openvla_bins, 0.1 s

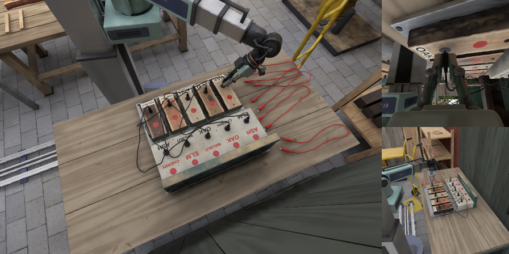R 157 -201 858, -57 40 72, 13 91 -40, 11. Base. Camera 1606, -1 -41 -91

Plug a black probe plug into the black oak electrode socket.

128 128 129 128 128 128 0 128 128 128
